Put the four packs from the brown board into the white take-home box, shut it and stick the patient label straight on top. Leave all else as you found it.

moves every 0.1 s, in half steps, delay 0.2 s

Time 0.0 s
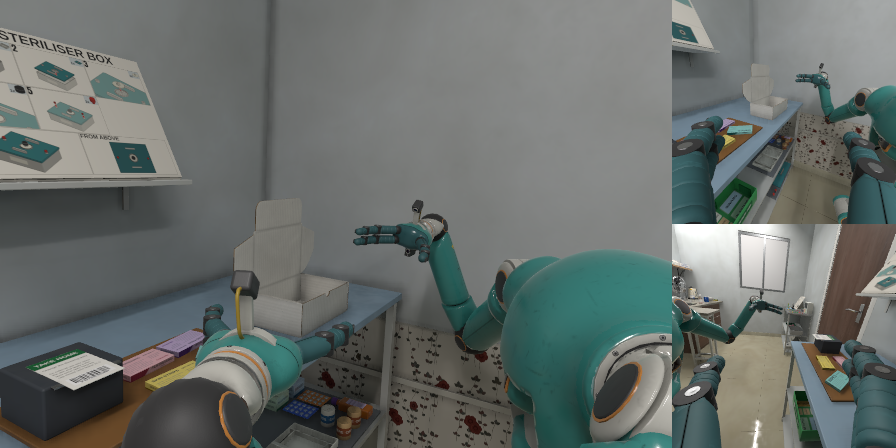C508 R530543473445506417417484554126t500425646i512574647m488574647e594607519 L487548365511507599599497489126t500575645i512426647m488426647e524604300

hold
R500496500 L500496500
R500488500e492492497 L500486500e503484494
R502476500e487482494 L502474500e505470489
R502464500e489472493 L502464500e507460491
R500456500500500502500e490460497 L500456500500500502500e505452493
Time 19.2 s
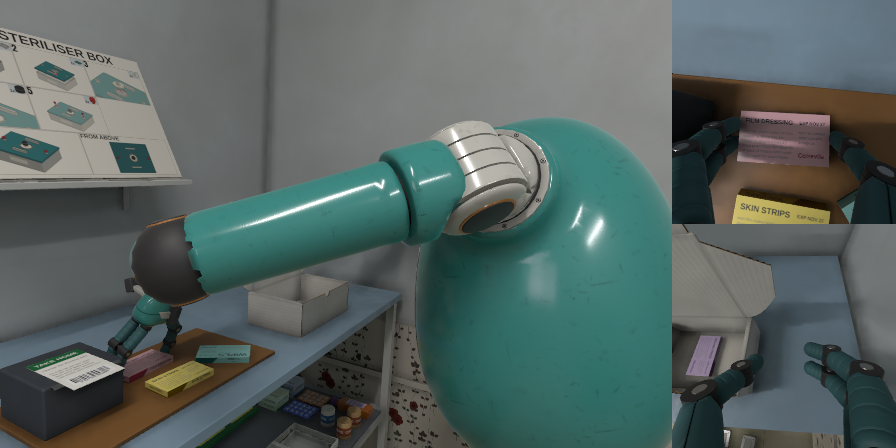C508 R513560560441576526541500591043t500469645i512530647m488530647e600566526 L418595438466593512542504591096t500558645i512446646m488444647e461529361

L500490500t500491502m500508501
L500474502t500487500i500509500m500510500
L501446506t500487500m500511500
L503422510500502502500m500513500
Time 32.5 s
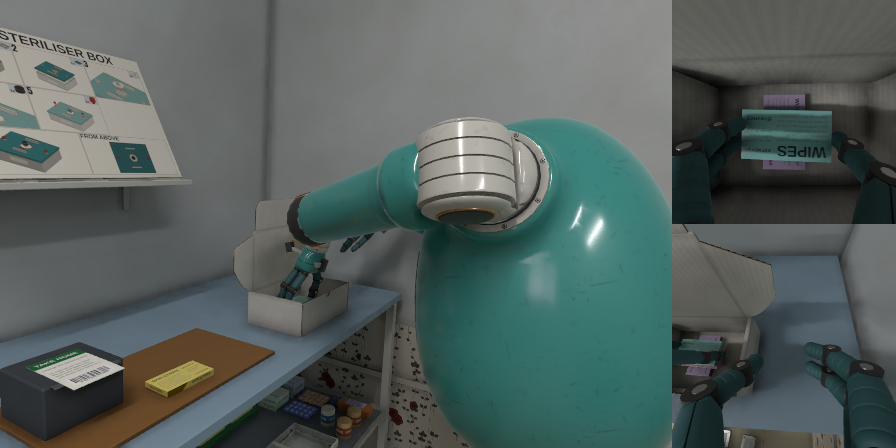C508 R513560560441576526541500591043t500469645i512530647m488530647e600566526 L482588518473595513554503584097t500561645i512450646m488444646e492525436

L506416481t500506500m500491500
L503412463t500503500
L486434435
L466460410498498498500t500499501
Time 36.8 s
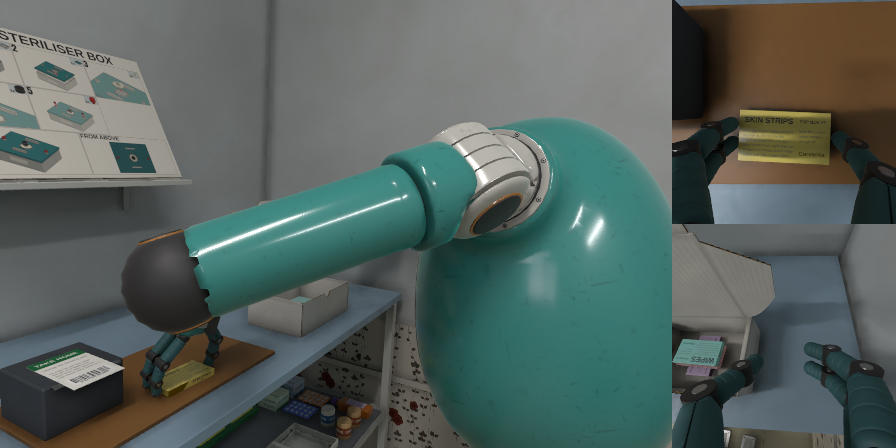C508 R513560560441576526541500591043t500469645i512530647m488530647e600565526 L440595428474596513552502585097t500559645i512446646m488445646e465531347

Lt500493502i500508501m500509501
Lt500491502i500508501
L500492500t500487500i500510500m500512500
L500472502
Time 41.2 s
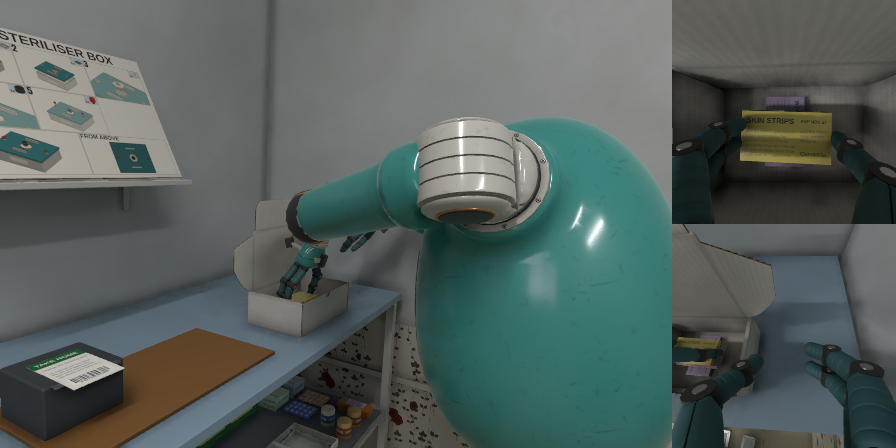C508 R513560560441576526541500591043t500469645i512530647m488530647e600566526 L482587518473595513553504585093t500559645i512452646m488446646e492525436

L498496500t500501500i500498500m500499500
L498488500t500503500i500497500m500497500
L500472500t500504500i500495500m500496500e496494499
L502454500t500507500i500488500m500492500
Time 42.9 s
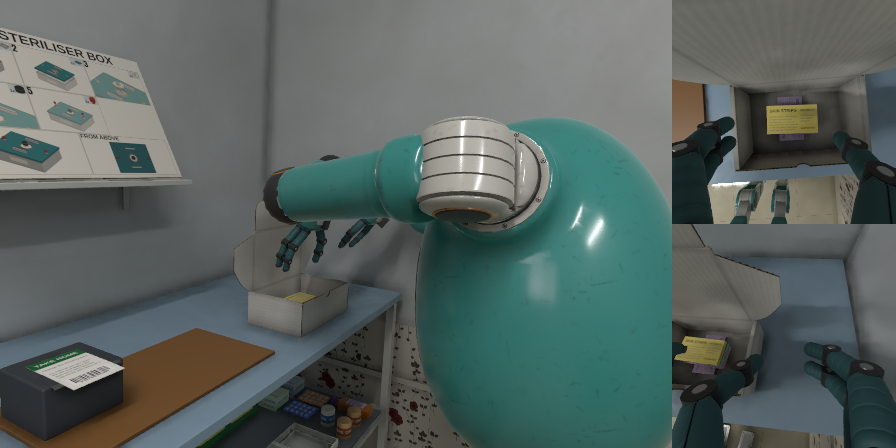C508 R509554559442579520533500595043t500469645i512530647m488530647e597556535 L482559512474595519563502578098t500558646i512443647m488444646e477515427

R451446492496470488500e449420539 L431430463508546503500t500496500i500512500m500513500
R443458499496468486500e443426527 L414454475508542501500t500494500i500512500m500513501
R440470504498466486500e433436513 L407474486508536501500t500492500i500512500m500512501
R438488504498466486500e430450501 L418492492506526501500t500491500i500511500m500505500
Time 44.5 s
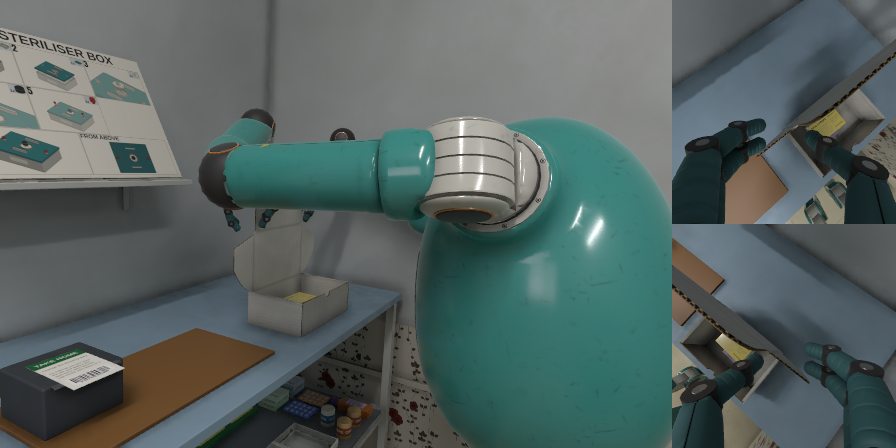C508 R481540558459591488476502597043t500469645i512530647m488530647e566523542 L453540502488591540594498533043t500531645i512471646m488471646e463509407

R498558498 L500560502m500499500
R498558498500502500500 L498560502e503540496
R499542496494514499500 L500542502501488494500
R499522496487528496500e497520490 L502522502504472487500
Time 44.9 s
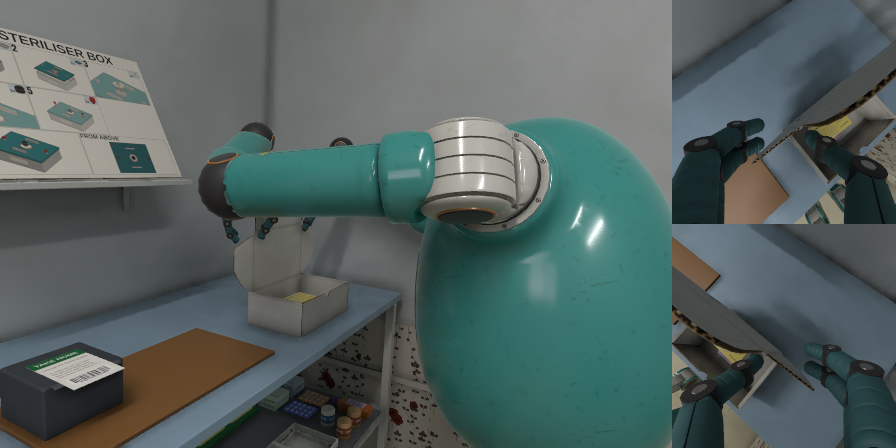C508 R480549557459591488477503597043t500469645i512530647m488530647e568529541 L453550502488591540594497534043t500531645i512471646m488471646e464515406

R500504498485536496500 L502504502506464485500
R502500498483538494500 L504500498506462483500
R506496499481540494500 L503498496506460483500
R508496501481540494500 L505498493506460481500
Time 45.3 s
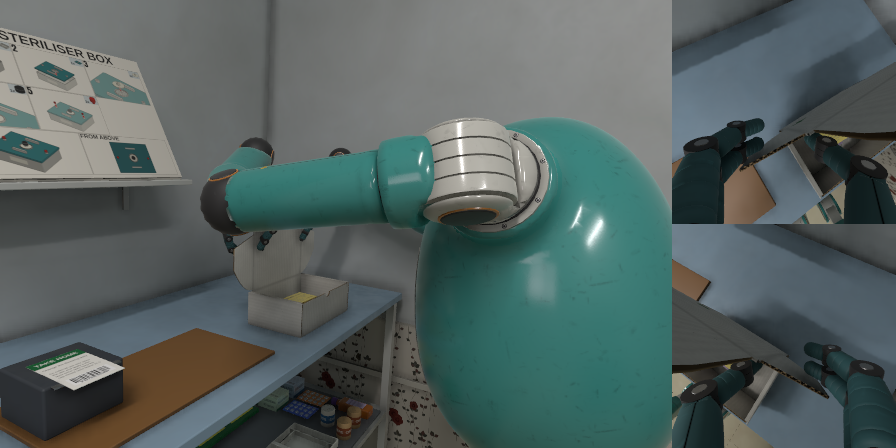C508 R480553557459591488498512599044t500469645i512530647m488530647e567532540 L453554503488591541585488552043t500531645i512471646m488470646e465518406

R508496501483540494500 L505496491506460481500
R510496501483540494500 L505496491506460483500
R510498499481540494500e501514494 L505498493506460483500
R512498498481540494500t500502500e499516492 L507500493506460481500
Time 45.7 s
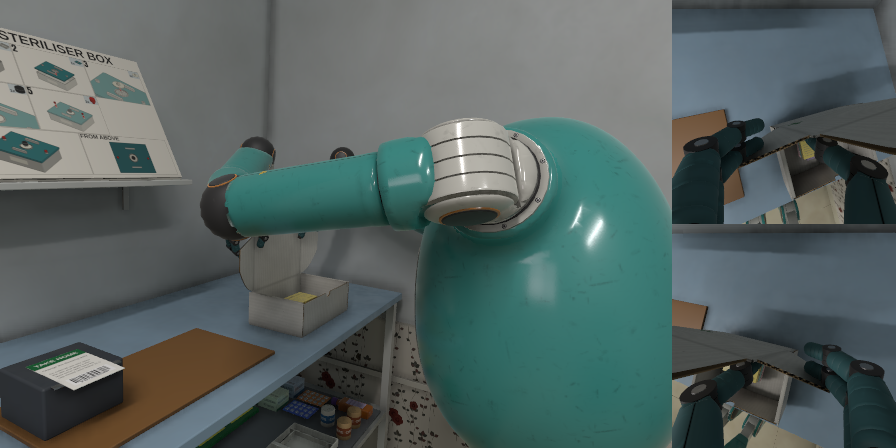C508 R482552557460591488527524593045t500468646i512530647m488530647e568533539 L454553501488591541563475573044t500532646i512471646m488470646e464520405

R510498497483540494500e504510498 L509498493506460481500
R509498495483540494500e515500506 L509496495506458481500
R511500491481540494500e515502506 L512500496506458481500
R511500491481542494500t500501500e515502506 L514500500506460483500t500499500
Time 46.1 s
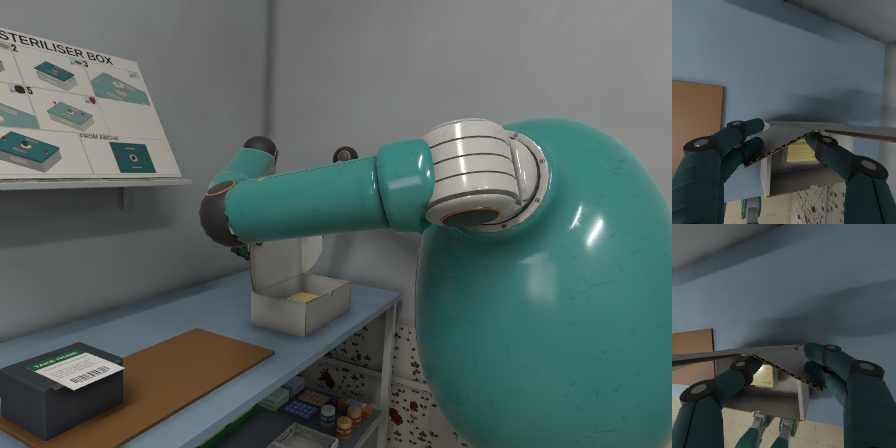C508 R484552556460591488554534577044t500469646i512530647m488530647e569535539 L456553500488591541535465587044t500532646i512471646m488470646e465523405

R506500483481542494500e513502504 L519500504506460483500t500499500
R501500476483540494500e506504501 L522500511504460481500
R496500468485532496500e502504500 L525500521504468485500
R491502463488524498500e500500500 L526502529503476490500
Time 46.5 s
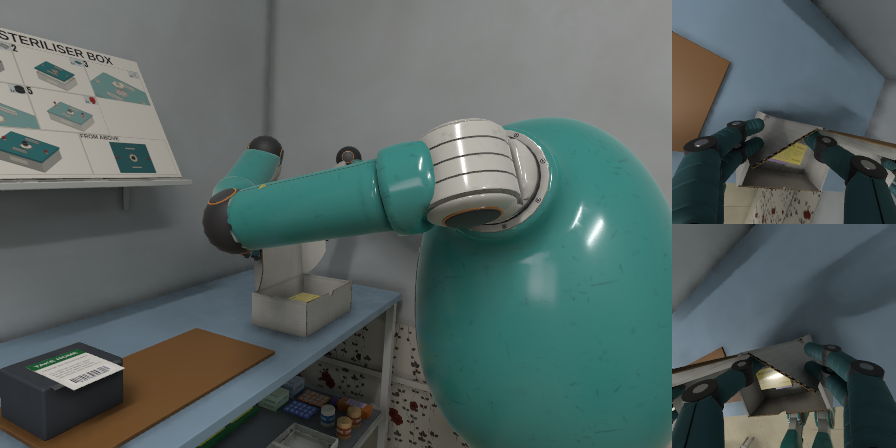C508 R486552553459591489577541549042t500471645i512530647m488531647e572536540 L460552500488591540499459591042t500529645i512471646m488469646e467525407

R485500464492514497500t500498500m500498499 L522500533503486494500m500502500
R484500470496506499500 L518500530501494496500t500502500
R493502489500498500500t500497500m500497499 L505502511500502500500
R505500511504492501500 L493500489499508504500t500503500
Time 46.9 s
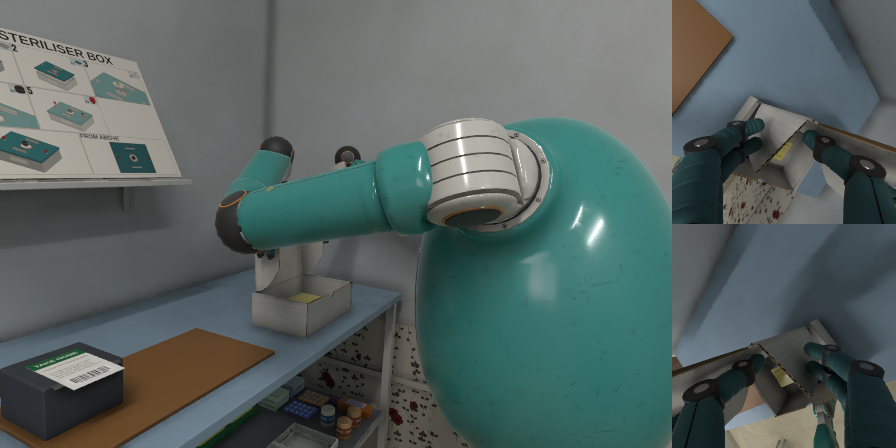C508 R483552546460591488583542537043t500471645i512530647m488532647e570536539 L464552506488591541486458590043t500529645i512471646m488468647e470525413

R512498531508482503500m500497500 L483500474497516508500m500503500
R515500538511474505500 L478500467498526512500t500501500e484506470
R508500533515464506500t500501500 L476500473496536515500
R504500528519458506500 L478498483494542519500t500499500
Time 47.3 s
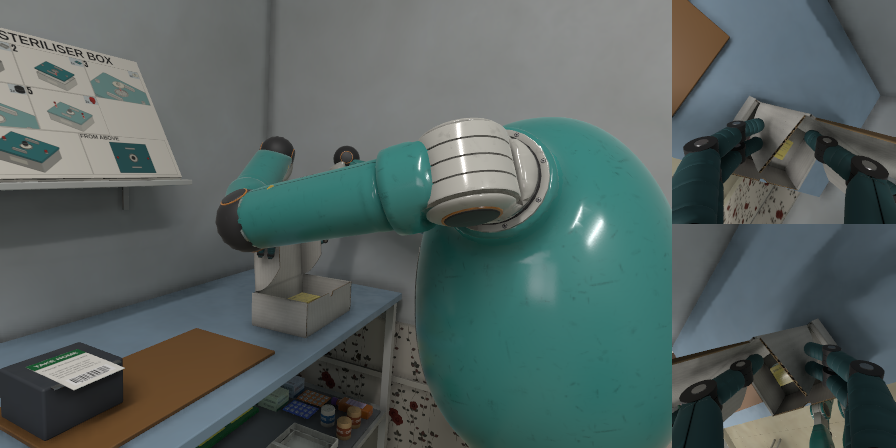C508 R485552549460591488578541547044t500468645i512530647m488530646e573535541 L462552503488591540496459591045t500532645i512471646m488470647e467525408

R499490522521458505500 L480490488494544519500
R499482520517462504500m500501500 L485482490494538517500m500499500
R504462516506482499500 L490462487497516504500
R512448513493506495500 L496448484499494492500
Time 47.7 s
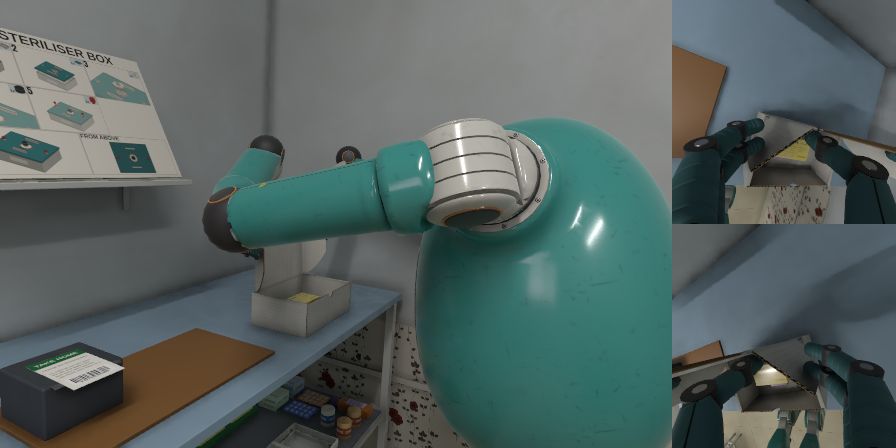C508 R485551555460591488559536573043t500469645i512530647m488528646e573530543 L458551499488591541529464589043t500531645i512471646m488471647e465522405

R518458514483524490500e495462509 L497458478501478480500
R515478520476530485500e493464507 L493480477500470472500
R489490526480526486500 L473492495499474474500
R463494525485522490500 L458494517499480480500
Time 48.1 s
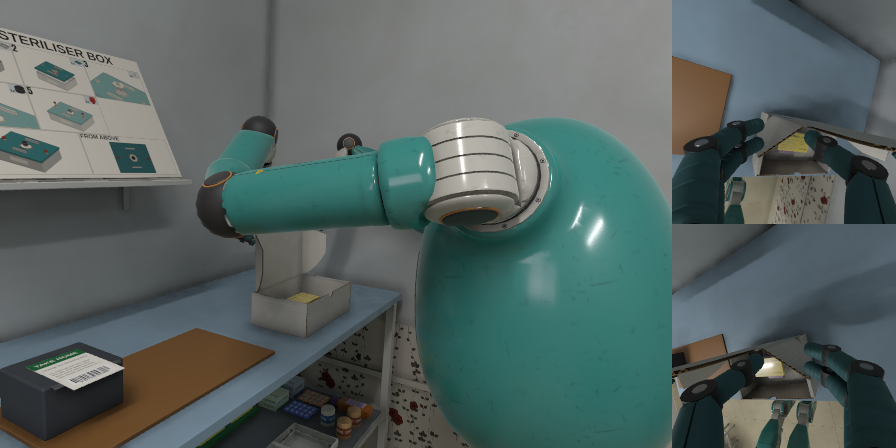C508 R489542559464592482567538563043t500469645i512530647m488530646e572522545 L456542495495592540517462591044t500531645i512471646m488470647e463518403

R466496514482526488500 L471494522501476478500
R484502500478532485500 L492502513502468471500
R495504493476532485500 L505504507502466471500
R497502492478528487500 L505504505501470476500
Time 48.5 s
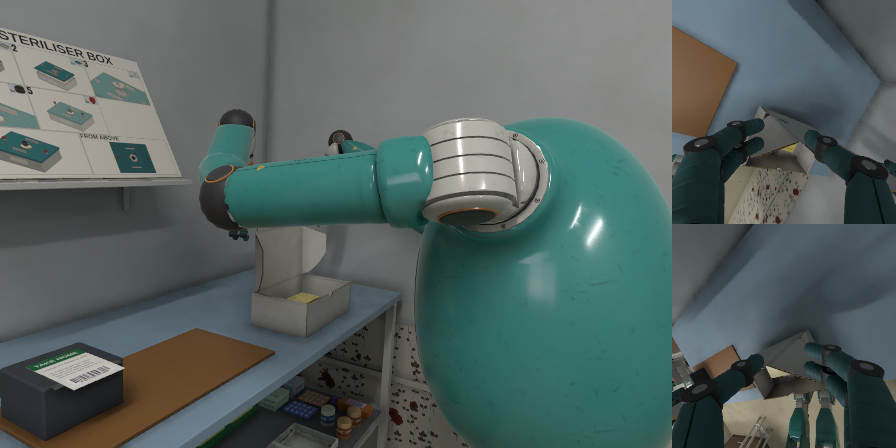C508 R483541561469592475582539543043t500469645i512530647m488530646e562515542 L451542498505592539492461592044t500531645i512471646m488470647e465516408

R498502496487518492500 L502504504500482484500
R500502500495508495500
R500500500 L500500500500498498500
R500500500500500500500
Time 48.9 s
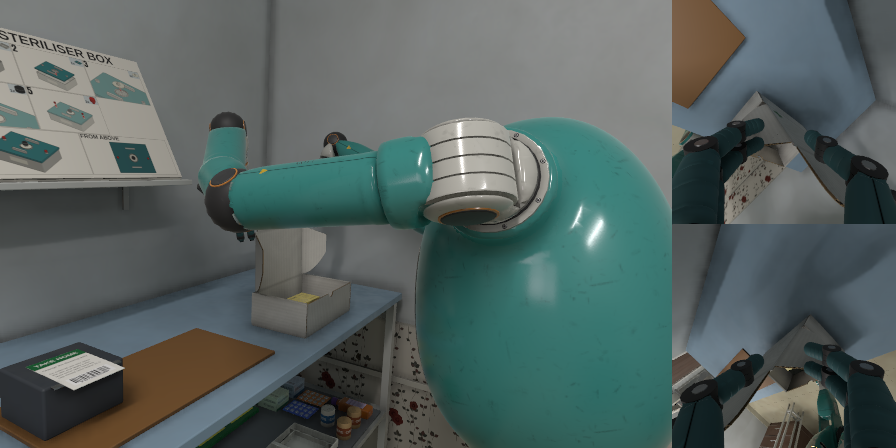C508 R483542560472591469589537526043t500469645i512530647m488530646e559513541 L452542499510591541474463589044t500531645i512471646m488470647e465517409

hold
hold
R502520500t500497500i500503500m500503500 L506520497500498500500t500503500i500496500m500497500
R503540496500498500500 L511540493500496500500e502536488
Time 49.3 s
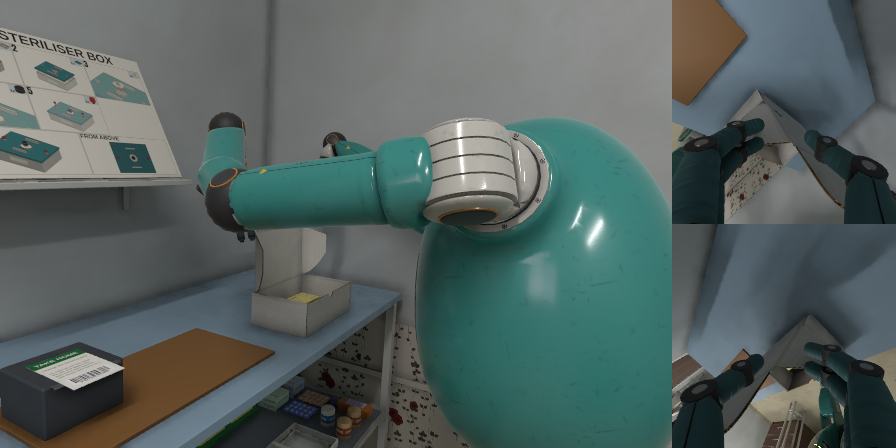C508 R483542560472591469589537526043t500469645i512530647m488530646e559513540 L452542499510591540473463589044t500531645i512471646m488470647e465517409

R502544488498498498500t500497500i500503500 L516544496500494498500m500497500
R501530480496500499500 L523530505501492496500
R502516471494504497500 L528516513501494494500
R502504466493504495500 L529506521501496492500
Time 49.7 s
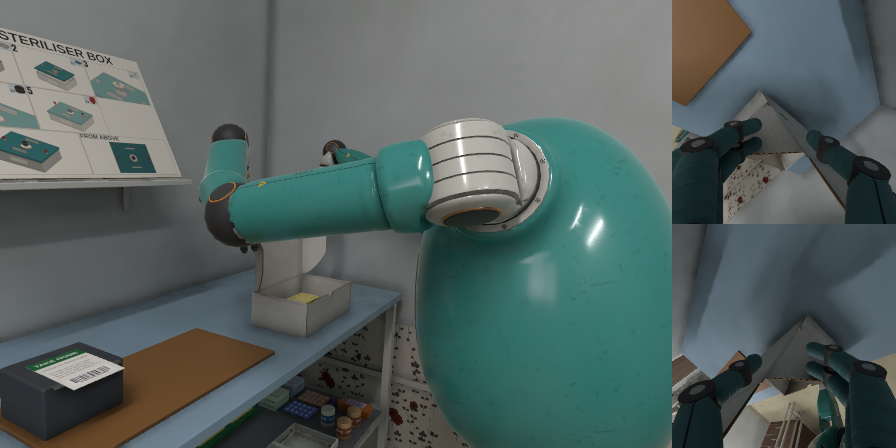C508 R483549558472591468589536527048t500467645i512532647m488532646e561519540 L454549498510591541470463588049t500534645i512467646m488468647e466524407

R493498465492502497500 L526498527503498492500
R489500465490498501500 L522500529505502493500
R496506466493494509500 L523504521510506501500
R508512471498492516500e531548502 L526512511515508508500
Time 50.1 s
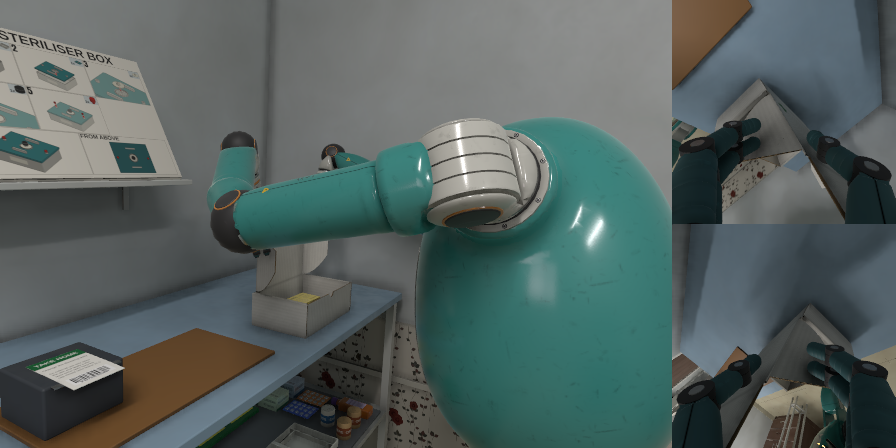C508 R482550551474589464591536523050t500466645i512533647m488534646e561522540 L460551503514589543465464587050t500534645i512467646m488466647e468525410

R519518477503494522500e549562506 L528520498516506514500
R526522483505494526500m500499501 L529524490517504520500m500502500
R528526484505496526500 L528526486515504522500
R528526484508496527500m500498501 L528526486515506522500m500503500
